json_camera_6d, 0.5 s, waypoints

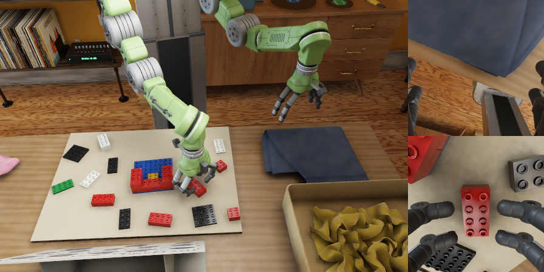R -25 147 967, 2 71 71, 74 -49 46, 41, tips 18 -28 130, 18 29 131, -18 29 130, -18 -28 130. L 307 -89 1045, 2 71 71, -90 32 -29, 126, tips 18 74 147, 18 -74 147, -18 -74 147, -18 74 147. Base. Camera 824, -2 -71 -71
{"right": {"position": [-0.025, 0.147, 0.967], "rotation": [-0.675, -0.512, 0.532, 0.738, -0.490, 0.464], "gripper": 0.041, "thumb": [0.018, -0.028, 0.130], "index": [0.018, 0.029, 0.131], "middle": [-0.018, 0.029, 0.130], "ring": [-0.018, -0.028, 0.130]}, "left": {"position": [0.307, -0.089, 1.045], "rotation": [0.431, 0.631, -0.645, -0.902, 0.317, -0.293], "gripper": 0.126, "thumb": [0.018, 0.074, 0.147], "index": [0.018, -0.074, 0.147], "middle": [-0.018, -0.074, 0.147], "ring": [-0.018, 0.074, 0.147]}, "base": [0.000, 0.000, 0.000]}

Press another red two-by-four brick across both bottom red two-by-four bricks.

{"right": {"position": [-0.025, 0.157, 0.977], "rotation": [-0.668, -0.513, 0.539, 0.744, -0.481, 0.464], "gripper": 0.041, "thumb": [0.018, -0.028, 0.130], "index": [0.018, 0.028, 0.131], "middle": [-0.018, 0.029, 0.130], "ring": [-0.018, -0.028, 0.130]}, "left": {"position": [0.307, -0.089, 1.045], "rotation": [0.431, 0.631, -0.645, -0.902, 0.317, -0.293], "gripper": 0.126, "thumb": [0.018, 0.074, 0.147], "index": [0.018, -0.074, 0.147], "middle": [-0.018, -0.074, 0.147], "ring": [-0.018, 0.074, 0.147]}, "base": [0.000, 0.000, 0.000]}
